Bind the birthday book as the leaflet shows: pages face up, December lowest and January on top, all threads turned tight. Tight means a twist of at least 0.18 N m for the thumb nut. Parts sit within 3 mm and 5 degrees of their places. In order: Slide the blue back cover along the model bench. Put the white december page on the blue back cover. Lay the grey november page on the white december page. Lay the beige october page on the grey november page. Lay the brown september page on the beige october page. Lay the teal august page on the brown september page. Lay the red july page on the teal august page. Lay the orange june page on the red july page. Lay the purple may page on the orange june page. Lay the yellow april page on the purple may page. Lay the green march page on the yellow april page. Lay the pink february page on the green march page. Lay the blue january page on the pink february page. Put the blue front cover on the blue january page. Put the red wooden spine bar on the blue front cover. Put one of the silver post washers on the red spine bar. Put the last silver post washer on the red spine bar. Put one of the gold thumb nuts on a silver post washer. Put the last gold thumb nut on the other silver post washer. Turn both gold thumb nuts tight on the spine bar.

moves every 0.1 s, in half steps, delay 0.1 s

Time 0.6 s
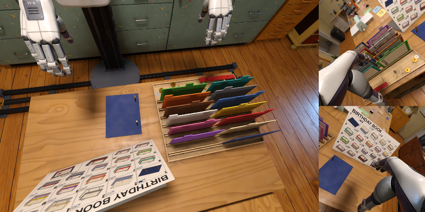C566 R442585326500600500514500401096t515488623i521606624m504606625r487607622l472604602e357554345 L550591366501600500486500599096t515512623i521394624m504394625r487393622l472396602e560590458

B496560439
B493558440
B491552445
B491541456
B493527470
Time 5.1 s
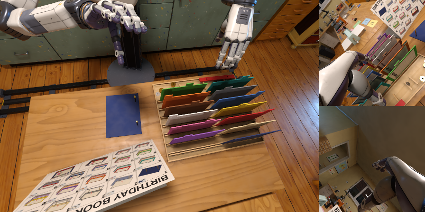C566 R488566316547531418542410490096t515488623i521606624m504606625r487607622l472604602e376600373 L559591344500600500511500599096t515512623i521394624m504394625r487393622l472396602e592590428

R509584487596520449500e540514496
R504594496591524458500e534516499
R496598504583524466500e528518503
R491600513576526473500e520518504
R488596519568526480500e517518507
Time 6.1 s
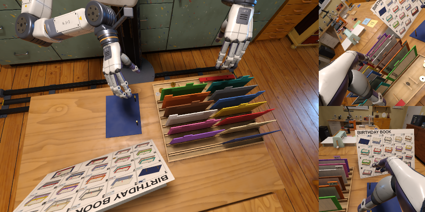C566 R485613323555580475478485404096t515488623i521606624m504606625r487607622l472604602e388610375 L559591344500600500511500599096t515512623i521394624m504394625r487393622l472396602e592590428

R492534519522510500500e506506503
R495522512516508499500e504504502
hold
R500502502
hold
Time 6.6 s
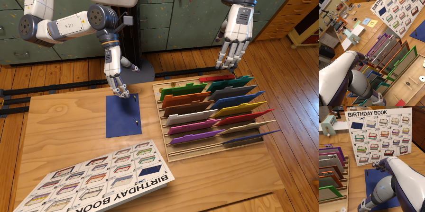C566 R483619327554582483470500405096t515488623i521606624m504606625r487607622l472604602e389612376 L559592344500600500511500599096t515512623i521394624m504394625r487393622l472396602e592590428

hold
R500512500t500510501i500490501m500489500r500489500l500492504 L493502495500498502500t500490501i500510501m500511500r500511500l500508504
R500530500t500512501i500488501m500488500r500488500l500491505 L483504487500496504500t500489501i500512501m500512500r500512500l500509505
R498554498500500502500t500513501i500487500m500488500r500489500 L466508477499494508500t500486501i500513500m500512500r500512500
R498568498t500512500i500489500m500488500r500488500l501493503 L449510466499492512500t500488500i500511500m500512500r500512500l501507503
R498560500t500512500i500488500m500488500r500488500l501491503 L432516456499490516500t500488500i500512500m500512500r500512500l501509503
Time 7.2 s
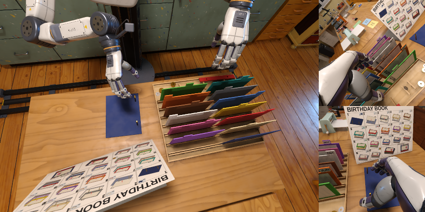C566 R483627327553583483470500404076t515501624i521591625m504593625r488594622l472596607e389615377 L554593341496600500508501600076t515499625i521409625m504407625r488406622l472404607e592587428

R500542500t500512500i500487500m500488500r500488500l500490502e493514511 L419518445498486518500t500488500i500512500m500512500r500512500l501510502
R500520500t500511500i500488500m500488500r500488500l500487501 L410520440498484520500t500489500i500512500m500512500r500512500l500513501
Rt500510500i500488500m500488500r500488500l500489500 L408520440498482522500t500490500i500512500m500512500r500512500l500511500e482350457
Rt500509500i500488500m500488500r500488500l500489500 L406522438498482524500t500491500i500512500m500512500r500512500l500510500e464366439
Rt500509500i500495500m500495500r500495500l500489500 L406522438498484524500t500491500i500505500m500505500r500505500l500510500
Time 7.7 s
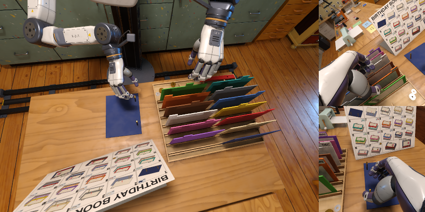C566 R483634327554583483470500404039t515519625i521572625m504573625r488574622l473578609e387618380 L532597326480598498494501600039t515481625i521428625m504427625r488426622l473423610e592557420

Rt500508500i500496500m500495500r500495500l500496500 L406522436496484524500t500492500i500504500m500505500r500505500l500503500
R500500500t500503500m500496500r500497500l500496500 L406524438496484524500t501491498i500506499m500504499r500503500l500505500
Rt500502499i500497499m500498499r500497500 L408534440496484522500t500497500i500502500m500503500
Rt501513496i500492498m500496498 L415546443496484522500t501488497i500507498m500503499
Rt500505499i500497500m500498500 L423566451496484520500t499502500i500499500m500499500
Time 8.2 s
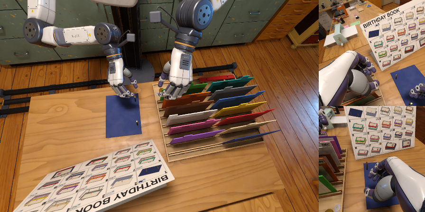C566 R483634327553583483470500404023t515527624i521565625m504566625r488567622l472569610e387618380 L508604310462592492480501598021t516471624i521436625m504434625r488433622l473431610e577537399

Rt501511498i500495499m500497500 L434580458496486520500t499503500m500499500
Rt499494502i500504501m500501501 L445592465495488516500i500496501m500499500e459546427
L453594468495488514500t500503501e458546433
Ri500505501 L460584475495490512500t500501501e463548443
Rm500501500 L468568481495492510500e470542456
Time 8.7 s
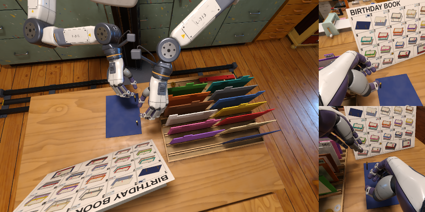C566 R483634327553583483470500404020t515530624i521564625m504565625r488567622l472568610e387618380 L493626300450585484469500595023t515472624i521435625m504434625r488433622l473432610e565544379

R500500500 L481546486497494508500e475524470
L489528491e476504480
L494512497
hold
hold
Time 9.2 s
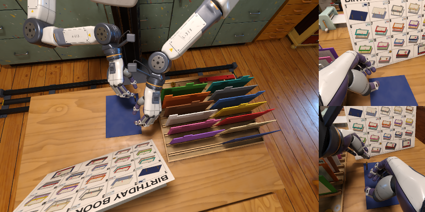C566 R483635327554583483470500404022t515528624i521566625m504566625r488567622l472568610e387618380 L488634297447583481466500594023t515472625i521434625m504434625r488433622l473432610e559548372

L502500500
hold
hold
R500510500 L500510500e492498495
R500520500 L500520500e483496489
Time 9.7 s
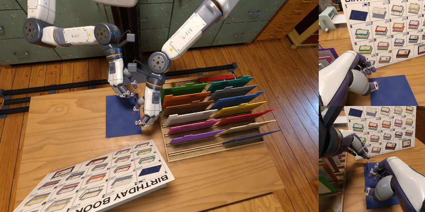C566 R483634327554583483470500404022t515528624i521566625m504566625r488567622l472568610e387618380 L489634297447583481466500594023t515472625i521434625m504434625r488433622l473432610e559549372

R498538500 L498538498e466492479
R498550500 L498550498e449488470
R498554498 L498552500e441486469
R500548498 L500532500e458490480
R500530500 L502512500
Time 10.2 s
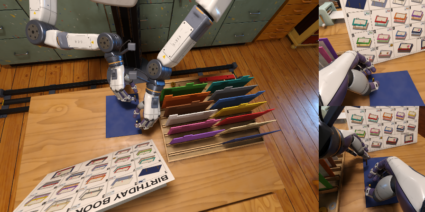C566 R483645327553583483471500404022t515528624i521566625m504566625r488567622l472568610e386622383 L488645297447583481467500594023t515472625i521434625m504434625r488433622l473432610e550547366

hold
R500502502
L500500500
hold
hold
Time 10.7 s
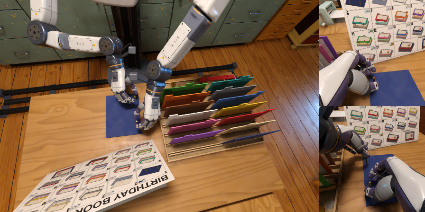C566 R483648327554583483470500404022t515528624i521566625m504566625r488567622l472568610e386624384 L488646297447583481466500594023t515472625i521434625m504434625r488433622l473432610e548546365

L500486502500500498500
L502466502e509478513
L502436504502504496500e518458526
L507410507501506494500e519438538
L515392513501508490500e517420551
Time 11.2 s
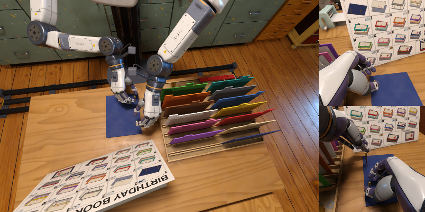C566 R483648327554583483470500404022t515528624i521566625m504566625r488567622l472568610e386624384 L489637298449584482468500595023t515472625i521434625m504434625r488433622l473432610e549542368

L528390522501508488500e518414563
L545394530503508488500e523416576
L559400537503510488500e526422586
L572408542503510486500e524426594
L578416545503512486500e512428595
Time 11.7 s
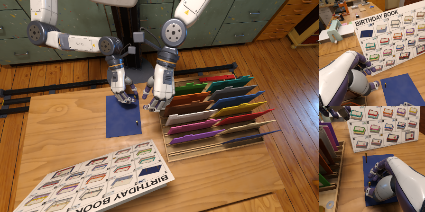C566 R483648327554583483470500404022t515528624i521566625m504566625r488567622l472568610e386624384 L500610305456589487475502597023t515472625i521434625m504434625r488433622l473432610e555521385

L576422543501510486500e512440595
R500500500 L572426538501508488500e544480590
L553446529501506490500e568522568
L536468521503506494500e566540544
L519486510502504496500e538530521
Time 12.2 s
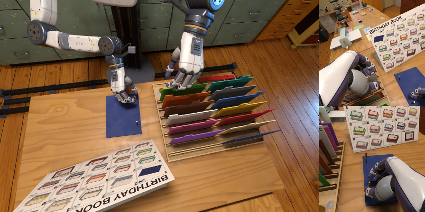C566 R483648327554583483470500404022t515528624i521566625m504566625r488567622l472568610e386624384 L516592315465593490482504598023t515472625i521434625m504434625r488433622l473432610e565513408

hold
hold
hold
hold
hold
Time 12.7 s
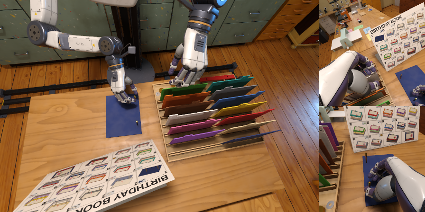C566 R483648327554583483470500404022t515528624i521566625m504566625r488567622l472568610e386624384 L518591316466594491483503599023t515472625i521434625m504434625r488433622l473432610e570517411

hold
L502500500
hold
hold
hold
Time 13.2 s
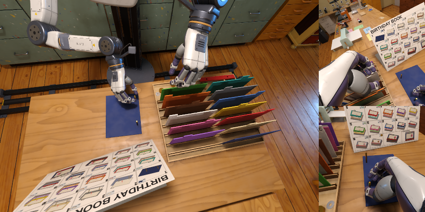C566 R483648327554583483470500404022t515528624i521566625m504566625r488567622l472568610e386624384 L518591316466594491483503599023t515472625i521434625m504434625r488433622l473432610e570517411

L502500498
L508498499500498500500
L520496500498496500500
L534492501498492502500
L548490502498488502500e529522528
L562490502496484504500e539534535
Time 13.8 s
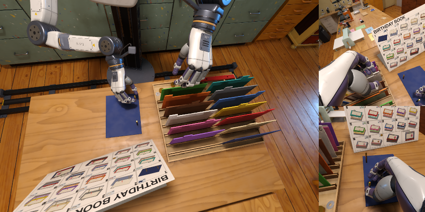C566 R483648327554583483470500404022t515528624i521566625m504566625r488567622l472568610e386624384 L522590316466593489480504598023t515472625i521434625m504434625r488433622l473432610e572518413

L573494504497482506500e544542540
L575498505497480508500e546552542
L577504509497480508500e548564544
L573512510499480510500e548574540
L565522508499480512500e545586534
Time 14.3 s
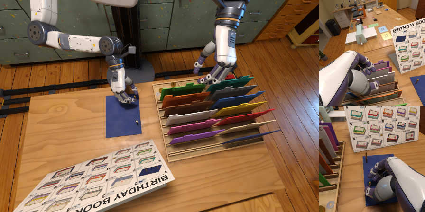C566 R483648327554583483470500404022t515528624i521566625m504566625r488567622l472568610e386624384 L540589317462591481465505593023t515472625i521434625m504434625r488433622l473432610e583530424

L551534506501482514500e542600524
L534542501501484514500e535608513
L514546495503488514500e526610496
L491548489503492514500e517610482
L468546481505498514500
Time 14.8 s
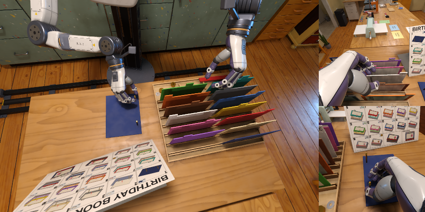C566 R483648327554583483470500404022t515528624i521566625m504566625r488567622l472568610e386624384 L551597318455586475451500587023t515472625i521434625m504434625r488433622l473432610e593555428

L445540473505502512500e495606446
L429534468505506510500e484598435
L412522464503508506500e475582426
L402510463500510502500e466564417
L394498463498512500500e460550415
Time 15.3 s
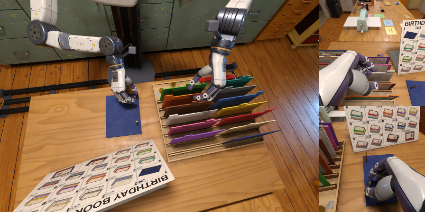C566 R483648327553583483470500404022t515528624i521566625m504566625r488567622l472568610e386624384 L536607311446582479453491588023t515472625i521434625m504434625r488433622l473432610e591581415

L393490467498514496500e456536416
L395482473497514494500e452522416
L404476478495512492500e453510424
L412474484495512492500e456504434
L423474489495510492500e459496441
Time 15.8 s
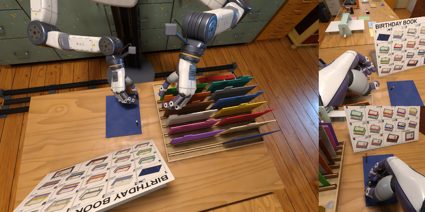C566 R483648327553583483470500404022t515528624i521566625m504566625r488567622l472568610e386624384 L510604303447583484463495593023t515472625i521434625m504434625r488433622l473432610e580589393

L435476492495508492500e466494453
L449478494493506495500e473490464
L463484495496504496500
L480490498498504498500
L492496499500502498500
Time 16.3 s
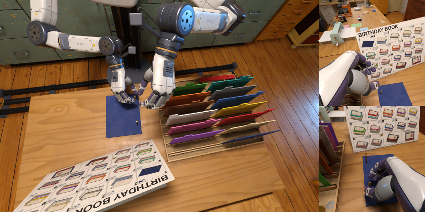C566 R483648327554583483470500404022t515528624i521566625m504566625r488567622l472568610e386624384 L495598300451585484469501595023t515472625i521434625m504434625r488433622l473432610e571588382

hold
hold
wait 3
L498500502
hold
hold
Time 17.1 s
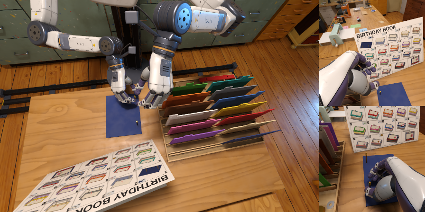C566 R483648327554583483470500404022t515528624i521566625m504566625r488567622l472568610e386624384 L493597301451586484470501595023t515472625i521434625m504434625r488433622l473432610e571587381

hold
L498514498
L496532496500498502500
L491564493498498504500
L487588491498498504500
L485608491499496506500
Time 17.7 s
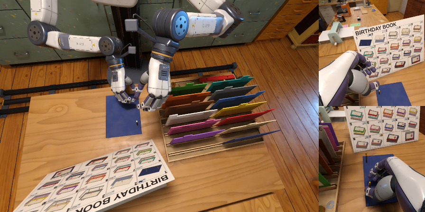C566 R483648327554583483470500404022t515528624i521566625m504566625r488567622l472568610e386624384 L492604300450585483470501595023t515472625i521434625m504434625r488433622l473432610e570590382

L485614489499496506500
L485616491501496506500e491544513
L489608491500496504500
L493598495
L498586498
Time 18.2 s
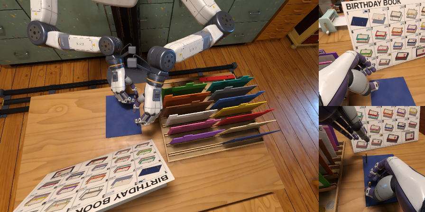C566 R483648327554583483470500404022t515528624i521566625m504566625r488567622l472568610e386624384 L489632297447583481467500594023t515472625i521434625m504434625r488433622l473432610e568602385

L500570500
L500554502
R502506500 L500536500
R502510500 L500522500
R502510500
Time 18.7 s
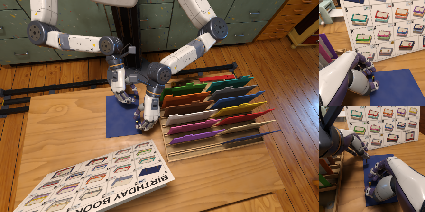C566 R483648327554583483470500404022t515528624i521566625m504566625r488567622l472568610e386624384 L488648297447583481466500594023t515472625i521434625m504434625r488433622l473432610e566609387

L500504500
L500500500
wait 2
Rt500505500i500495500m500495500r500495500l500494500 Lt500495500i500504500m500504501r500505500l500505500
hold
Rt500505500i500495500m500495500r500494500l500494500 Lt500495500i500505500m500504500r500505500l500506500
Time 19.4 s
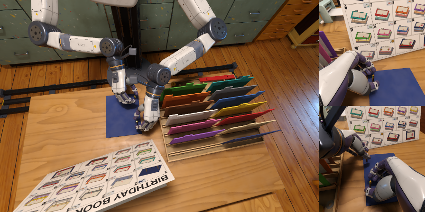C566 R483650327554583483470500404020t515529624i521565625m504565625r488565622l472567610e387624384 L488650297447583481466500594021t515471625i521435625m504435625r488434622l473433610e566610387

Rt500504500i500495500m500495500r500494500l500494500 Lt500495500i500505500m500506500r500505500l500506500
Rt500504500i500495500m500495500r500494500l500494500 Lt500495500i500505500m500506500r500505500l500506500
Rt500504500i500495500m500495500r500494500l500494500 Lt500495500i500505500m500505500r500506500l500506500
Rt500504500i500495500m500495500r500494500l501494499 Lt500495500i500505500m500506500r500506500l500506499
Rt500505500i500495500m500495500r500495500 Lt500500499i500505500m500506500r500506500
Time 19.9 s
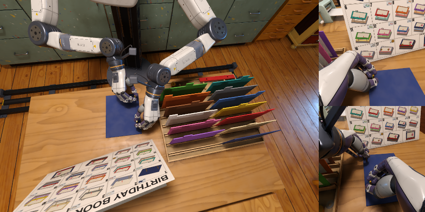C566 R483649327554583483470500404005t515536624i521557626m504556625r488556622l472557610e387624384 L488650297447583481466500594005t515464625i521443625m504443626r488443622l472443610e566610387

Rt500505500i500495500m500496500 Lt500501500i500505500
Rt500502499i500498499m500500499r500496500l500497500 Lt500495498i500501499m500500499r500504500l500502500
Rt501507497i500497498m500499499 Lt501490497i500502498m500501498
Rt501511495i499495497m500498498 Lt501490497
Rt501507497i499497498m500498499 Lt500493498
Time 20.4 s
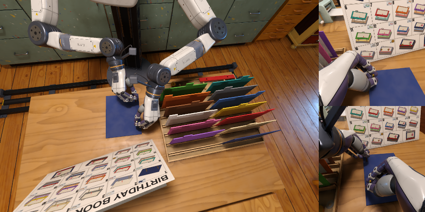C566 R483649327553583483470500404000t515539624i521553625m504554625r487549622l472551609e387624384 L488650297447583481466500594000t515461624i521447625m504446626r487450622l472448609e566610387

Rm500497499 Li499503499m500503498
Rt500505499i500497499
hold
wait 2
R494500503 L500500504500498500500
R487500507 L501500508500494500500
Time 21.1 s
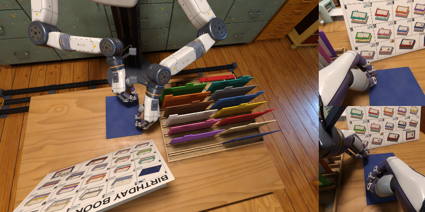C566 R483649327553583483470500404000t515540624i521553625m504554626r488548622l473550609e387624384 L488650297447583481466500594000t515460624i520447625m504446625r487451622l472448609e566610387

R473500510 L499500516500492500500
R459500514 L496500524500492500500e507502509
R445500517 L493500535500492500500e509500511
R435500516 L490498543
R429500512e430494522 L484500548500496500500
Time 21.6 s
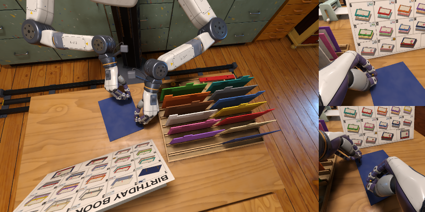C566 R474649330553583483470499404000t515540624i521553625m504554626r488548622l473550609e379625387 L487650303448583477460500592000t515460624i520447625m504446625r487451622l472448609e567611389

R426498509t501506498m501496498e428488522 L480500546
R424500503e430486524 L472500547500498500500m501502500
R425500497e434486526 L468500547500498500500
R427500492e436484526 L464500547500496500500
R429500486 L460500546
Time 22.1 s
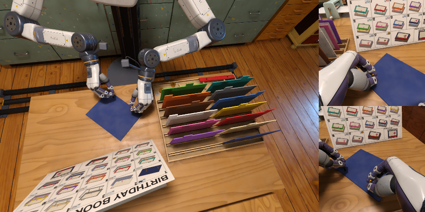C566 R455649331553583483470500404000t514540624i521552625m504554626r488548622l473550609e361623393 L481650315449583476458500591000t516460624i520447625m504447625r487451622l472448609e567613392

R430500480 L454500542500498500500t498493498m500501500
R430500476 L447500541500498500500
R433500472t503506498m500495497 L443500537500496500500
R437500469t504507498 L441500533e454528482
R443500465t504506498 L436500530t496493497
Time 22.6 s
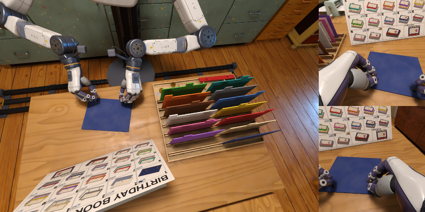C566 R438649325554583483471500404000t513540624i521552625m504554625r488548622l473550609e348618399 L468650325450583474455501589000t517460624i520447625m504447625r487451622l472448609e559621391

R446498461502502498500t504507498e474474504 L434500526500498500500
R450500458502504500500t504508497i499496499e482478500 L432500522502496502500
R454500456500506500500t503509497e490484497 L429500518
R460498455498508500500e495488494 L427500513500498500500
R466498453500508500500 L426500507500498500500
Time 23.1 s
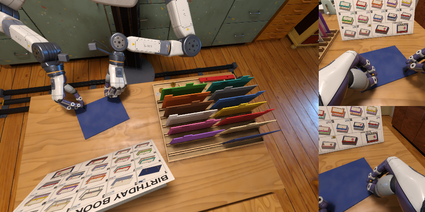C566 R425649315553583482468500405000t514540624i520552625m504554625r488548622l473550609e343613400 L451650331450582473453500588000t516460624i520447625m504446625r487451622l472448609e544628385

R472498454500506500500 L428500502500496500500
R478500454500506500500t503506498i500499499 L428500498e426508480
R483500461 L435500494500498500500t496493497
R489498467500504500500t502508498 L447500491500498500500t496494498m500502499
R494498478500504500500 L465500493i500503499
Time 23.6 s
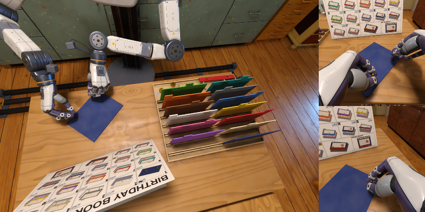C566 R419649303552583480463500407000t516540624i520551624m504554625r488548622l473550609e344611397 L433650330451583472451500587000t516459624i520447625m504446626r487451622l472448609e525631380

R499500488t501509497i500498500m500495498 L480500496
R499500494t500509497 L492500499
Ri500497499m501494497l500499500
Ri500495498r500499500 L498500500
hold
Rt500510496m500494498
